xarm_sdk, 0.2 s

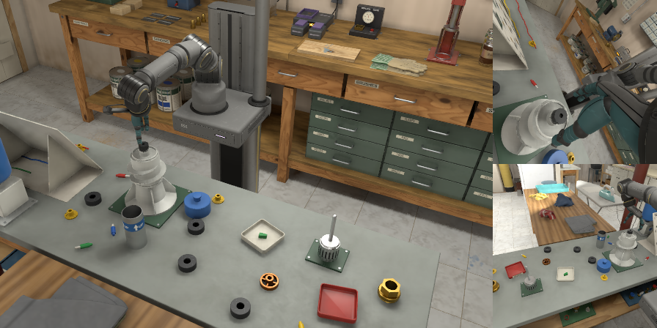R 501 24 265, 8 4 -100, -88 -47 -9, 79, tips 13 -6 104, 20 86 105, 5 86 105. Base. Camera 1407 796 1014, -73 -34 -60, -44 90 2
arm.set_servo_cartesian([501.0, 23.8, 265.1, -174.9, 0.0, -62.1])
arm.set_gripper_position(833)
arm.move_thumb(12.6, -5.6, 104.2)
arm.move_index(20.1, 86.1, 105.0)
arm.move_middle(5.4, 85.8, 105.2)
base.move(0.0, 0.0, 0.0)

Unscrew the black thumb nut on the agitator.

arm.set_servo_cartesian([501.1, 24.7, 238.1, -174.9, 0.0, -62.1])
arm.set_gripper_position(584)
arm.move_thumb(12.6, 8.0, 104.6)
arm.move_index(20.1, 72.9, 105.5)
arm.move_middle(5.4, 74.2, 105.2)
